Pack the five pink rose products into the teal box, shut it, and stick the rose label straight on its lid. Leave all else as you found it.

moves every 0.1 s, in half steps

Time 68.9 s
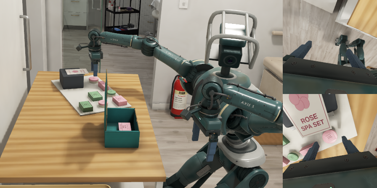C524 R449677715500600500473500596074e523630706 L563653495501600500477500597110e634617483

R497538502500502500497
R497548502
R498546501500500500497
R500536500500500500497
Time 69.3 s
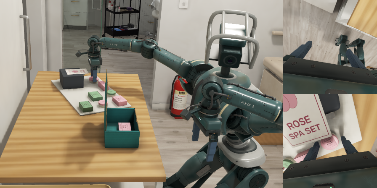C524 R449687716500600500473500596068e523633707 L563653495501600500477500597110e634617483

R500524500500500500497
R500512500500500500497
R499504498500500500497
R500500500500500500497
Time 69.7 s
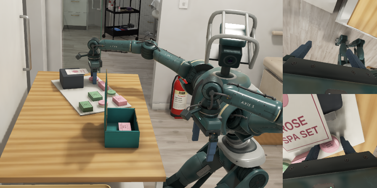C524 R449689716500600500474500596062e523635707 L563653495501600500477500597110e634617483

R500498500500500500497
R500500500500500500497
R500500500500500500497
R500500500500500500497
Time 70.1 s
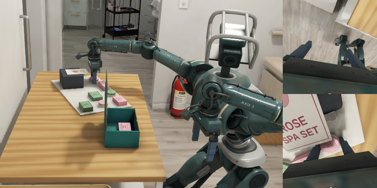C524 R449689716500600500474500596056e523635707 L563653495501600500477500597110e634617483

R500500500500500500497
R500500500500500500497
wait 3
R500482500
R501462497
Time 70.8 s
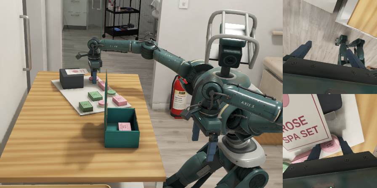C524 R449688716500600500474500596055e523634707 L563653495501600500477500597110e634617483

R507438487500502500500
R518424474500504500500
R535432448500508500500
R552450425500510500500
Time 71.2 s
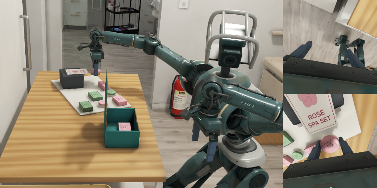C524 R453674709500600500477500597055e527628709 L563653495501600500477500597110e634616483

R561464408500504500500
R565474399500498500500
R566484392500486500500
R566488392499474498500e516488507
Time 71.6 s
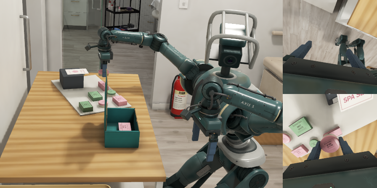C524 R466668688499600501475499597055e535626716 L563653495501600500477500597110e634616483

R564490389497460499500e506486499
R560490386497448499500e496482489
R556492384499436498500e486480478
R554494383499430498500e477478467
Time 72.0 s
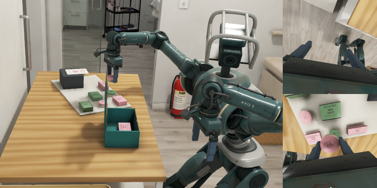C524 R479666664499600501442499581055e535622714 L563653495501600500477500597110e634616483

R551496382499428498500e472476458
R547498380499428498500e466474448
R542500378499432498500e462474436
R536500376499438498500e461476426
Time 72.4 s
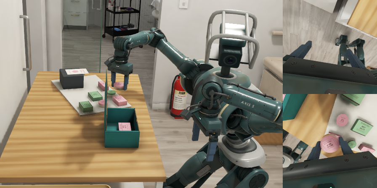C524 R489665639499600501409499541055e528616703 L563653495501600500477500597110e634616483

R531500375497448499500e459478415
R528500374497456499500e461482410
R524500374499462498500e464484399
R518500373499468498500e471488390
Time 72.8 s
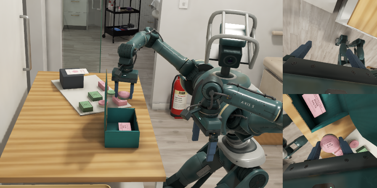C524 R495665612500600501400500508055e519612683 L563653495501600500477500597110e634616483

R511500372499476498500e478492386
R507500374498482501500
R504500376498486501500
R499502379498490501500
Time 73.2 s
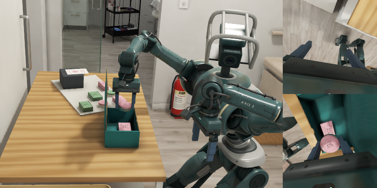C524 R497665585500600501400500492055e515611657 L563653495501600500477500597110e634616483

R496506399
R495510425500498500500
R494516453
R498522471
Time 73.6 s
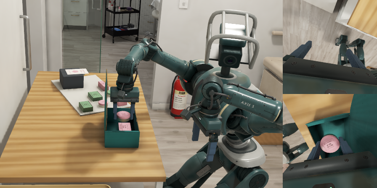C524 R496667567500600501401501489055e516615639 L563653494501600500477500597110e634616483

R497516486
hold
R498500501498500501500
hold
